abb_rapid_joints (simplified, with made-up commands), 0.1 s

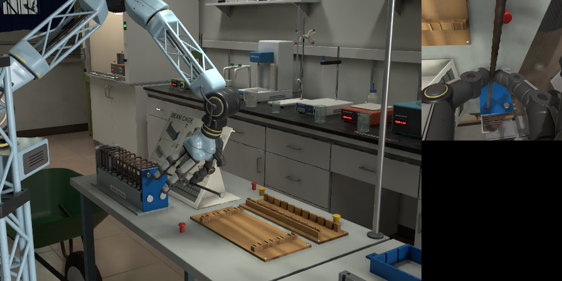R joints 48 46 -38 106 47 69 115, 280 -517 144, 23 39 -89, -69 71 14, 1, tips 0 -13 175, 30 100 175, 0 11 177, -30 100 175. Torso joints 609. Base. Camera -1214 -828 621, 96 16 -23, 16 -99 0
MoveAbsJ [47.7,46.2,-37.7,106.4,46.7,68.5,115.4], v10, fine, tool0;
g_MoveTo 1.1;
Set_thumb [0.0,-13.3,174.9];
Set_index [30.3,99.8,174.7];
Set_middle [0.0,11.1,177.1];
Set_ring [-30.3,99.7,174.8];
Set_torso [609.1];
Set_base [0.0,0.0,0.0];

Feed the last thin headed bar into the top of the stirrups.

MoveAbsJ [42.0,43.4,-39.0,110.2,46.7,64.5,119.3], v300, fine, tool0;
g_MoveTo 0.6;
Set_thumb [0.0,6.7,165.0];
Set_index [30.3,99.4,174.9];
Set_middle [0.0,-18.7,160.3];
Set_ring [-30.3,99.4,174.9];
